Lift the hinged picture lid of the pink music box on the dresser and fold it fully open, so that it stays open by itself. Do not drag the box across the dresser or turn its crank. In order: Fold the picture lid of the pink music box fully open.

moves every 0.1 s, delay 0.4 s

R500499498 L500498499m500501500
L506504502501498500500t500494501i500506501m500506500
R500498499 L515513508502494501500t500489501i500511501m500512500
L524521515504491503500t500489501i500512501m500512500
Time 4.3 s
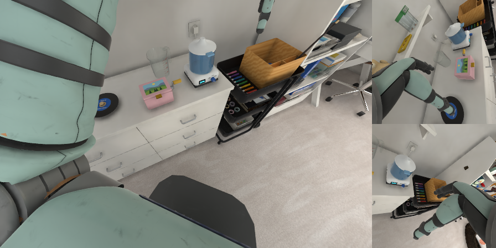C559 R536526333500600500536500593080t513490603i518589604m503590605e587493265 L417526335500600500464500407080t513510603i518411604m503411605e475495311

L532528521506490503500t500488500i500511500m500512500
L535532522507490503500t500489500i500511500m500512500e535579508
R501499498 L533533521509490504500t500489500i500510500m500510500e526593503
L532534520511492505500t500489500m500504500e509614500
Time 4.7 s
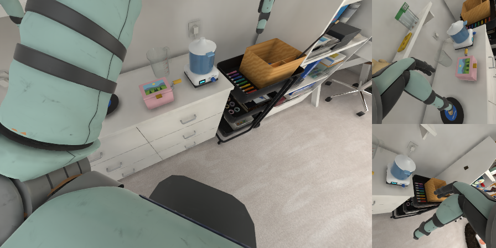C559 R536525333500600500536500593080t513490603i518589604m503590605e587493266 L421531339499600502470502405071t513503605i518420606m503419605e479500313

L532536519512494505500t500499500i500501500m500502500e486628492
L530536517512495505500t500497500i500503500m500502500e463626482
L527534514513497504500t501484497i500513498m500508499e432616477
L525532511513499503500t500498500i500502500m500501500e395599476
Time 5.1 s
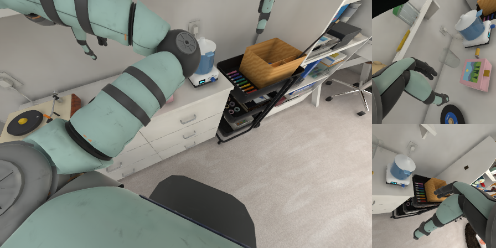C559 R536526333500600500536500593080t513490603i518589604m503590605e587493265 L435545349491599514485512402045t513490605i518432606m503432605e493535317

L524535506512502504500t500503500i500497500e394571470
L522536502511504504500e431547461
L522532501514504503500m500499500e461535453
L523531500517504503500e464529447
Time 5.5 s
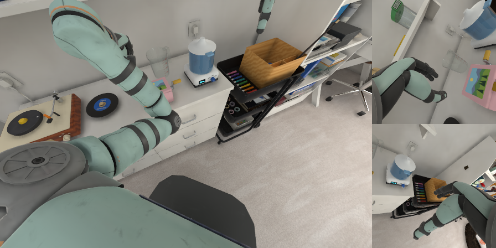C559 R536526333500600500536500593080t513490603i518589604m503590605e587493265 L448560357481593531491530405029t513480604i518440605m504437605e478588310

L522533497518506503500e461524442
L518533493519507503500e467518439
L513532491519508502500e474513437
L510532490518509502500e505510425
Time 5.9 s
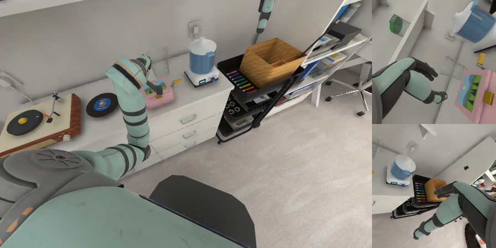C559 R536525333500600500536500593080t513490603i518589604m503590605e587493265 L458576359476584548484546413039t513486604i518435605m503434605e446612294

L507528490516508502500e533505423
L502520491513505502500e533498443
L499512494509503501500e518496468
L499505498505502500500e507498488
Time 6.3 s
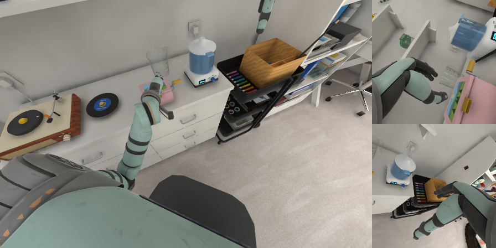C559 R536526333500600500536500593080t513490603i518589604m503590605e587493266 L466591357479567571474566430040t513487604i518434605m503434605e433621267

hold
hold
hold
R500498498
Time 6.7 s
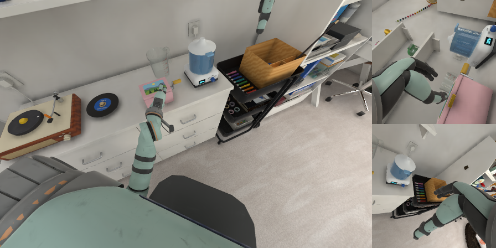C559 R536526333500600500536500593080t513490603i518589604m503590605e587493266 L466599354484554582469576444040t513487604i518434605m503434605e444621242

hold
L500497498
L500496498
hold
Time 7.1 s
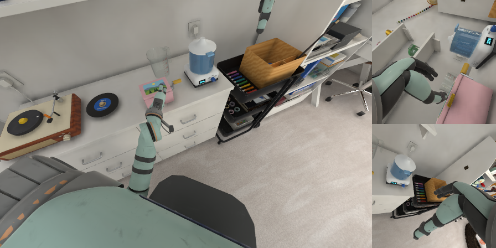C559 R536526333500600500536500593080t513490603i518589604m503590605e587493266 L466599354484554583469577444040t513487604i518434605m503434605e444621241

hold
L497509504
L495519510
L494521514
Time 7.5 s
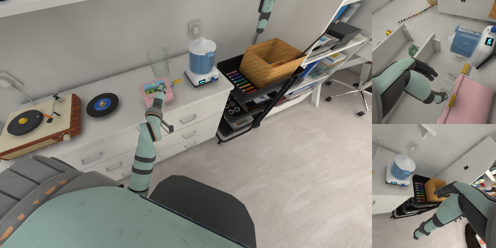C559 R536525333500600500536500593080t513490603i518589604m503590605e587493266 L467599354484554583469577444040t513487604i518434605m503434605e444621241

L493518515
L493512513
L494505512
L496500509
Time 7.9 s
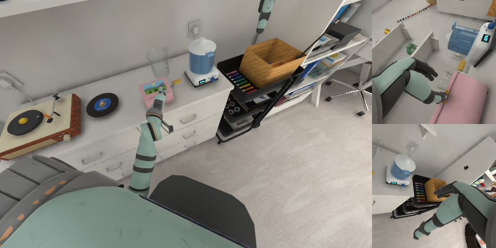C559 R536525333500600500536500593080t513490603i518589604m503590605e587493266 L465604358484554583469577444040t513487604i518434605m503434605e445621241

L497496505
L499490502
L500485500
L499482500
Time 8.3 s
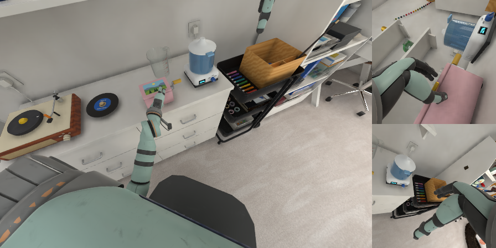C559 R536526333500600500536500593080t513490603i518589604m503590605e587493266 L462609364484553583468577444040t513487604i518434605m503434605e445622245

L499478502
L497472505e488501522
L495467509t499500500e486500529
L493465514e487498536
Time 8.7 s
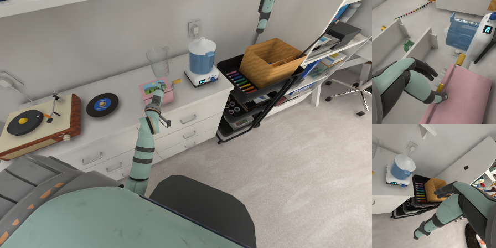C559 R536525333500600500536500593080t513490603i518589604m503590605e587493266 L462605365484554583469577444040t513487604i518434605m503434605e443622248

L491464519e486495542
L489467524t499499500
L488471527
L486477529t499498500e497489537
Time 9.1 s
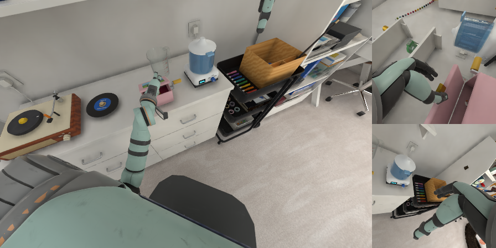C559 R536525333500600500536500593080t513490603i518589604m503590605e587493266 L461595368484554583468577444040t513488604i518434605m503434605e439622257

L486482530e501489531
L488488527e497490526
L489493523
L490496519
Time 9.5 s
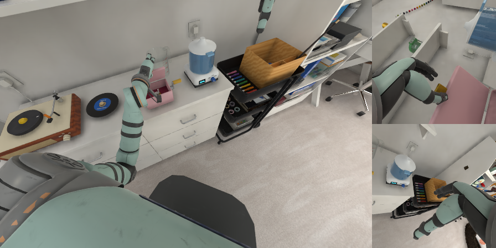C559 R536525333500600500536500593080t513490603i518589604m503590605e587493266 L455580380484554583468577444041t513488605i518434605m503434605e433619275

L493498515e492492512
L495499510e490493508
L497499505e491495505
L499499502
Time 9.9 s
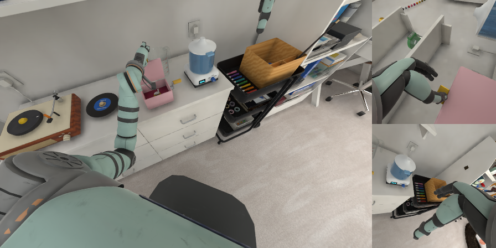C559 R536525333500600500536500593080t513490603i518589604m503590605e587493265 L450576392484554583469577444040t512487605i518434605m503434605e431615287

hold
hold
hold
L505497488t500506500i500495500m500495500e509505494
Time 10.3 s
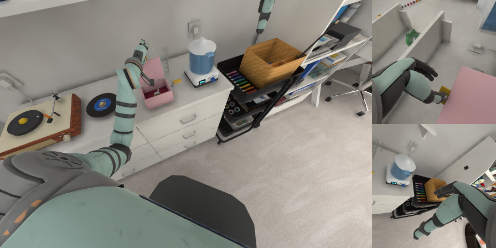C559 R536526333500600500536500593080t513490603i518589604m503590605e587493266 L448576397484554583469577444039t513487605i518434605m503434605e427612291

L511496476t500513500i500489500m500489500e517510487
L515493467t500518499i500484500m500484500e517511483
L518491461t500514500i500487500m500487500
L518489459t500507500
L518487459e506506485
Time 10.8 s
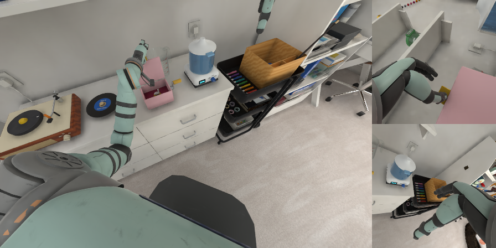C559 R536526333500600500536500593080t513490603i518589604m503590605e587493265 L449576395484554583469577444041t512487605i518433605m503434605e428613289

L518485459e506504488
L517485461e510504490
L515486469e498500499
L511489479e462489517
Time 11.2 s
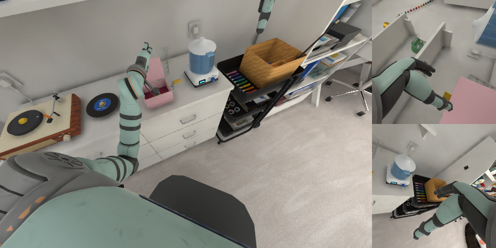C559 R536525333500600500536500593080t513490603i518589604m503590605e587493265 L455574381484554583469577444074t512504605i518418606m503418605e435618281

L505494489e459487518
Le482493508
hold
hold
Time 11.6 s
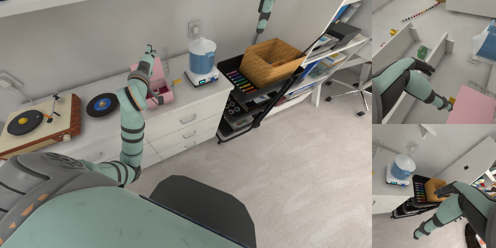C559 R536526333500600500536500593080t513490603i518589604m503590605e587493266 L463567363484553583469577444075t512504605i518417606m503417605e436619277

hold
hold
hold
hold
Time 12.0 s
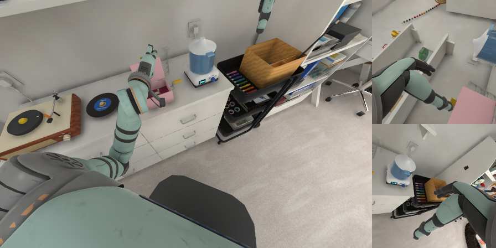C559 R536526333500600500536500593080t513490603i518589604m503590605e587493265 L464566361484554583469577444075t512504605i518417606m503417605e426616281

hold
hold
hold
hold
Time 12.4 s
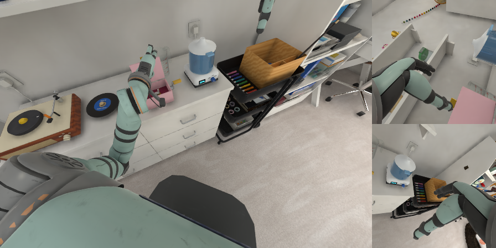C559 R536526333500600500536500593080t513490603i518589604m503590605e587493266 L464566361484554583469577444075t512504605i518417606m503417605e425616282

hold
hold
hold
hold
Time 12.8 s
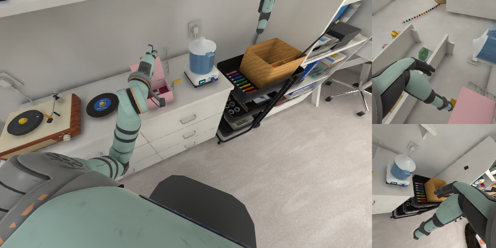C559 R536526333500600500536500593080t513490603i518589604m503590605e587493266 L464566361484554583469577444075t512504605i518417606m503417605e425616282

hold
hold
hold
hold
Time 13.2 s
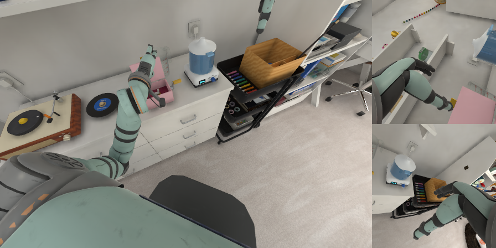C559 R536526333500600500536500593080t513490603i518589604m503590605e587493266 L464566361484554583469577444075t512504605i518417606m503417605e425616282

done
